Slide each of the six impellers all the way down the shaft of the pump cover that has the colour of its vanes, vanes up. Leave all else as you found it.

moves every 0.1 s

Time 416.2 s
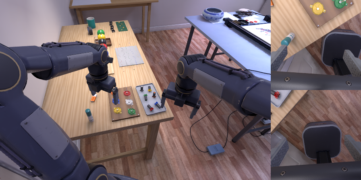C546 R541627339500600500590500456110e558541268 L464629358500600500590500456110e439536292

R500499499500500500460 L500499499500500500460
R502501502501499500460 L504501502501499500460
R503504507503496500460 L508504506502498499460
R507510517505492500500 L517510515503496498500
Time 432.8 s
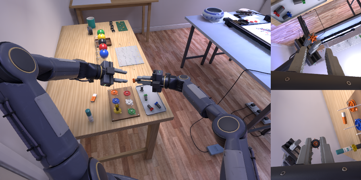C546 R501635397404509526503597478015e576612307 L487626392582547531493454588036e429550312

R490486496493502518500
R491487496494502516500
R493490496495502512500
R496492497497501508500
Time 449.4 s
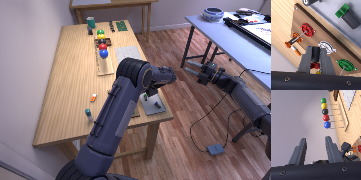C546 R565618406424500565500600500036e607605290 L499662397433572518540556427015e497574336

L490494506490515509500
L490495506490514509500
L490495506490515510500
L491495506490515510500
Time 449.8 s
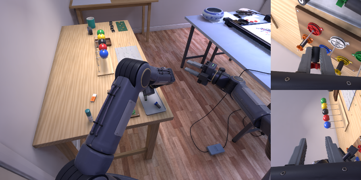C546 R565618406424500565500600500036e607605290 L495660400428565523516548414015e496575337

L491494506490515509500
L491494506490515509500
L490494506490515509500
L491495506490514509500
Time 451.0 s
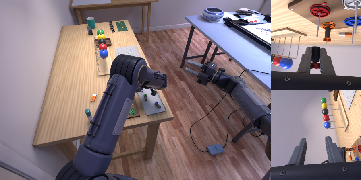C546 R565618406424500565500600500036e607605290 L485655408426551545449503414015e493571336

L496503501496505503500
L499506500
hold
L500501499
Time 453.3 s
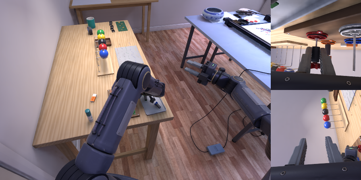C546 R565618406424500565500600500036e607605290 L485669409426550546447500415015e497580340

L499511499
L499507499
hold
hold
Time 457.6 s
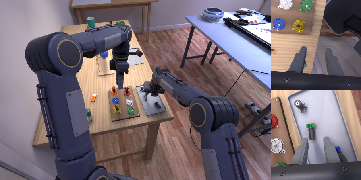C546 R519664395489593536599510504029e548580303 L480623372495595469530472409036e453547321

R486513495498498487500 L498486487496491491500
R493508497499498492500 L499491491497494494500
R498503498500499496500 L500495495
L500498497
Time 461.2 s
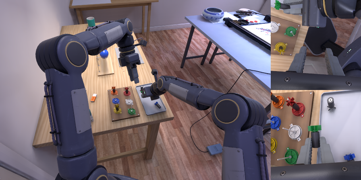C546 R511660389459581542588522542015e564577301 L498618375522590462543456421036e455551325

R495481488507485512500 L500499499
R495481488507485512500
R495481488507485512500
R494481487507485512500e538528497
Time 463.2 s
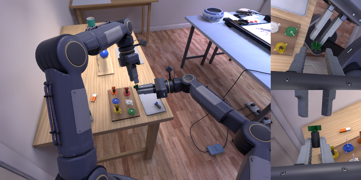C546 R501630371402519498503525597015e593612301 L498618375522590462542456421036e455551325

L502502497
L503506496500501500500
L504511494
L504514493
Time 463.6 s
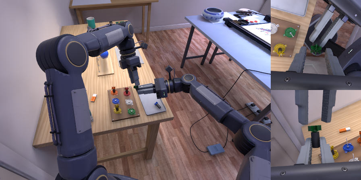C546 R501630371402520499504525597015e593612301 L499622373522590462542456420036e455551326

L503512493
L502508495
hold
L501501498
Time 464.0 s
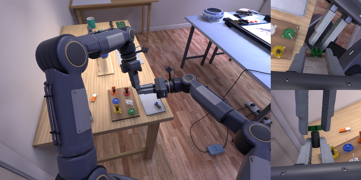C546 R501630371402520499504525597015e593612301 L500625372522590462542456420036e455551325

hold
L501499498500500500464
hold
hold
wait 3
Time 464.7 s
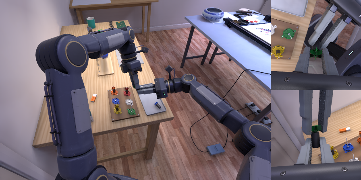C546 R501630371402519499504525597015e593612301 L500625372522590462542456420022e455551325

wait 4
R500499499501500500514
hold
hold
hold
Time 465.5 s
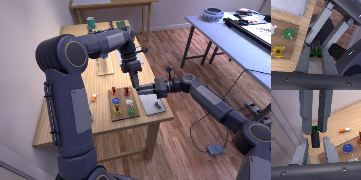C546 R501630371402520499504525597029e593612301 L500625372522590462542456420021e455551325

hold
hold
R505499499 L498499499501500501500
R514498501500501500500 L494498501502500504500
R523499507499504498500 L492504502504499507500
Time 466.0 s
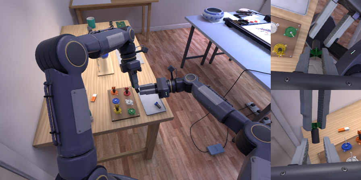C546 R505629371402520500505525597029e594612300 L498625373519591464543459420021e455551325

R527503515499507495500 L493516501506499512500
R528508523499510492500 L493528500508499515500
R528511528500512490500 L494532500509499517500
R528513532499514489500 L493535500509499517500
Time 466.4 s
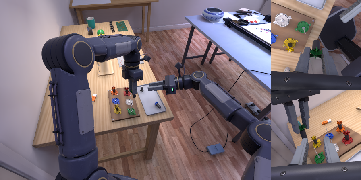C546 R516633382406531514522525594029e595609299 L495637373499597474552478417021e459550325

R527514533499515488500 L494534499509499517500
R526513533499515488500 L494531499509499515500
R525512530499514489500 L496525499507499512500
R521510525500512491500 L497519499505499508500
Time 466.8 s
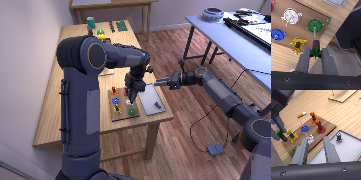C546 R525638394415544529541522588029e592605300 L493648373482597484555496417021e466551326

R515507517500509494500 L499513499502499504500
R508503509500505497500 L499507499
R503500503
L500500499
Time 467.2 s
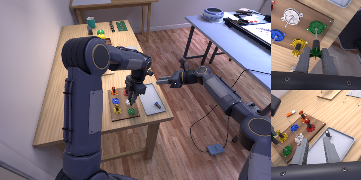C546 R530640399420549536550519585029e591604301 L493652373479597485556499417021e468552327

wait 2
L500501499
L500503499
L500505499
L500505499501501500500
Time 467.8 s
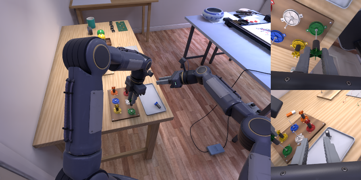C546 R530640399420549536550519585029e591604301 L493653373479597485556499417021e468553328

L500505499
L500505499
hold
L500501499
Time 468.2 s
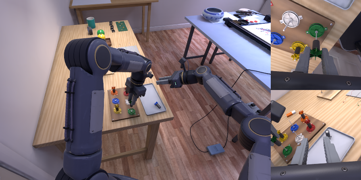C546 R530640399420549536550519585029e591604301 L493656373479597486555500417021e469554329

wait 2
L500501499
L500504499
L500509499
L500512499
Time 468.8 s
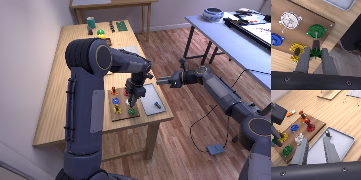C546 R530640399420549536550519585029e591604301 L493657374479597486555500417021e469554329

L500515499
L500515499500500501500
L500515499
L500514499
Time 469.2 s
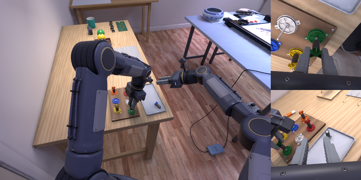C546 R530640399420549536550519585029e591604301 L493664373478596486555500417021e471557332

L500511499
L500506499
L500502499
hold
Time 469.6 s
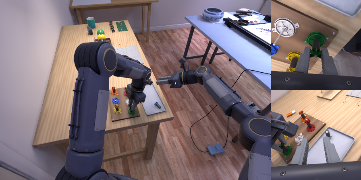C546 R530640399420549536550519585029e591604301 L493667374478596486555500417021e472559333

hold
L500501499500500500515
hold
hold
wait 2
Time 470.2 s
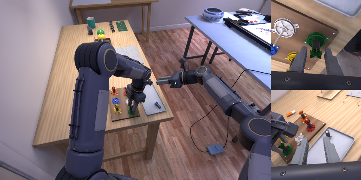C546 R530640399420549536550519585029e591604301 L493667374478596485555500417034e472559333

hold
R500499498
hold
hold
R498502500500502498500 L501489498500499499500
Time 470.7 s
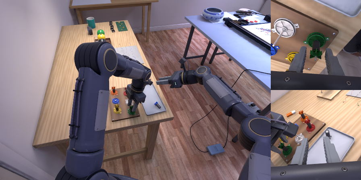C546 R530640399420549536550519584029e591604301 L493667373478596485555500417036e472559333

R495507502500504497500 L501479496500498498500
R489513506500507495500 L499470489501495494500
R486520509499510492500 L496468480500493491500
R481524511499512490500 L492467472500490488500
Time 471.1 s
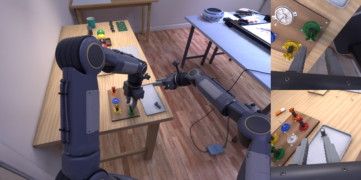C546 R525647402430556544561515578029e588602302 L492655368488598484561495421036e465552327

R480526513499513489500 L490468467500488486500
R480527513499514489500 L489469466501487485500
R481527513499514489500 L490471468501488486500
R482526512499513490500 L493478475500491489500
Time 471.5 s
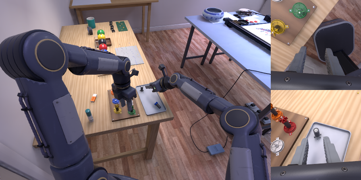C546 R517659408448566554576506565029e577598306 L488643355511598486572483432036e450541310

R484522511499512491500 L496486484500495493500
R488516508500509493500 L498493492
R492510505500506495500 L500497496500499499500
L501499499
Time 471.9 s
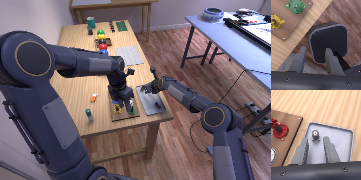C546 R513665412461571559583500556029e563597308 L487641353516598486573479435036e446539304

hold
hold
hold
R499501500
R497503502500501500500
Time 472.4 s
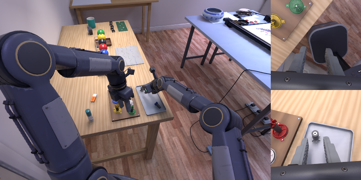C546 R513665412461571559583500556029e562597308 L487641353516598486573479435036e446539304

R495507505
R494509508
R494511509
R494511509
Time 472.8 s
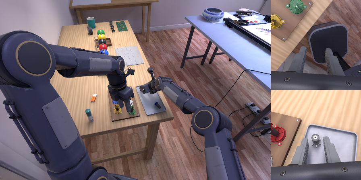C546 R510669415461571559583500555029e557604310 L487641353516598486573479435036e446539304

R495508507
R497505504 L500499498
R499501501
R500500499
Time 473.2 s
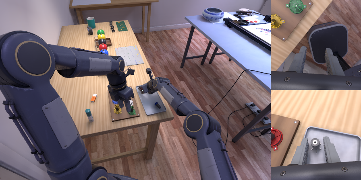C546 R509672418461571559583500555029e553610310 L487641353516598486573479435036e446539304

hold
R501499498501500500471
hold
hold
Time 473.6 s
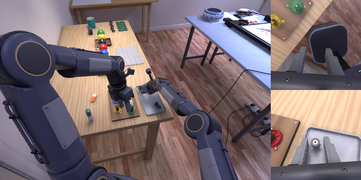C546 R509672418461571559583499555029e554609310 L487641353516598486573479435036e446539304

hold
hold
hold
hold
hold
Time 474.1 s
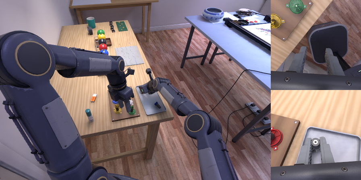C546 R509672418461571559583499555015e554609310 L487641353516598486573479435036e446539304

R500489497498500502500 L501498500500499498500
R499480494495501504500 L502496501500497496500
R499476489492502508500 L502493503500493493500
R497482484488502511500 L503490505500491490500
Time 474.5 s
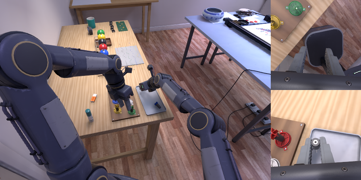C546 R508666415457572554584510553015e555605310 L488639354524596487575474440036e445539303

R498485483486503513500 L504489506501489487500
R497486483485503514500 L505488507501488486500
R498486482485503514500 L505488506501488485500
R498487482485503514500 L505487507500488485500
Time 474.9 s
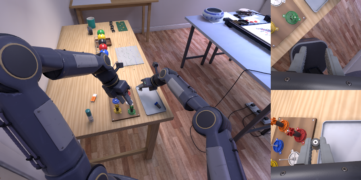C546 R507660408445573541582537544015e559604310 L490635357544589494577458452036e441538300

R498487482485503514500 L504488507500488486500
R497487482485503514500 L504488507501488486500
R498487482485503514500 L505488506501488486500
R498487482485503514500 L505487507501488486500
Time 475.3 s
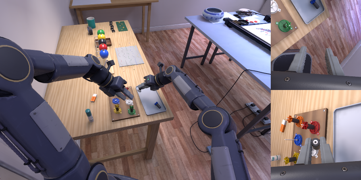C546 R506655402432568528573561530015e563603309 L491630361562579503575443466036e439538297

R498487482486503513500 L504487507501488486500
R497487482485503514500 L504488507500488485500
R497486482485503514500 L504489506500489486500
R498487482485503514500 L504490506501490488500
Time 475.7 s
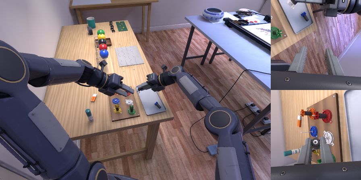C546 R505651396422560519562577514015e568604309 L493626364573567513568430476036e438538295

R498486482486503514500e516505499 L503491504501492491500
R498486482485503514500e517507497 L502493502500495494500
R498487483485503514500 L501496500500498497500
R498487483485503514500
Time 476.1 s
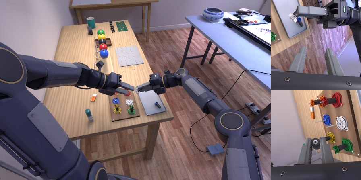C546 R503645388411545511544589491015e575605307 L493623365578559520562424481036e437538294

R498487482486503514500
R498486482485503514500
R498486483485503514500
R497486482485503514500
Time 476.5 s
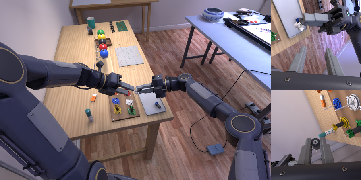C546 R502640382404528508525592470015e582606305 L493623365578559520562424481036e437538294

R498486482485503514500
R498487483485503514500
R498487483486503514500
R498487483486503513500
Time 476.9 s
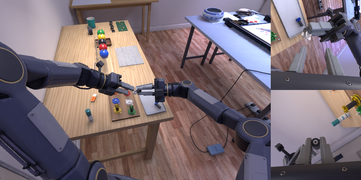C546 R501635375401511508505586450015e590609302 L493623365578559520562424481036e437538294

R498486483486503513500
R498487484487503513500
R499491487490502510500
R500494492493501506500
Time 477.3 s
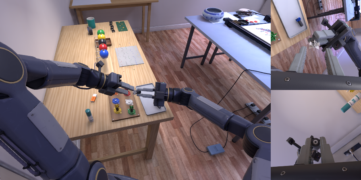C546 R500630370401497511491576436015e597612298 L493623365578559520562424481036e437538294

R500496495497500503500
R500498498
hold
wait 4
L501500498
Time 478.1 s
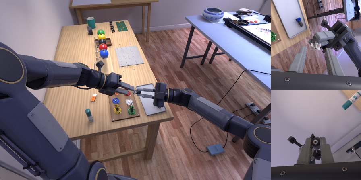C546 R500630370401495511489575435015e598612298 L493623365578559520562424481036e437538294

hold
hold
hold
L502501500501499500500
L505503501
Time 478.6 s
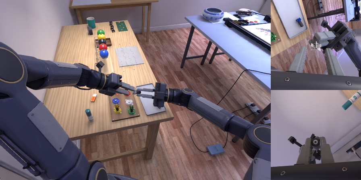C546 R500630370401495511489575435015e598612298 L493624365578559520563424481036e437538294

L510507502500499500500
L513509502
L511508501
L508504500
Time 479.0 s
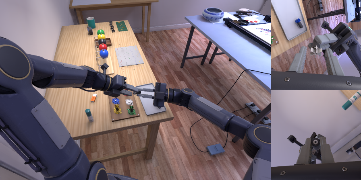C546 R500630370401495511489575435015e598612298 L498627367578559521563424482036e438539298

L504502500
hold
L500499499
L500499498501500500464
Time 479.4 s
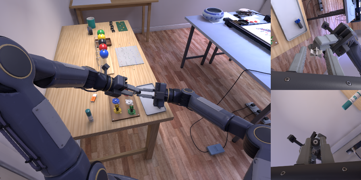C546 R500630369401495511489575435015e598612298 L499628367578559521563424481036e438539299

hold
hold
hold
hold
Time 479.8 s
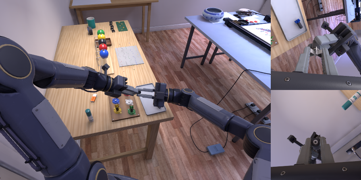C546 R500630369401496511489575435015e598612298 L499628367578559521563424481022e438539299

hold
hold
hold
R501499498500500500514
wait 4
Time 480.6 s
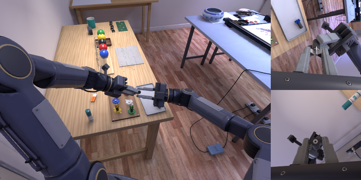C546 R500630369401496511489575435029e598612298 L498628367578559521563424481021e438539299

hold
R507500498 L498498498499500501500
R520500497 L493496497498500503500
R529500496 L491499500496500507500
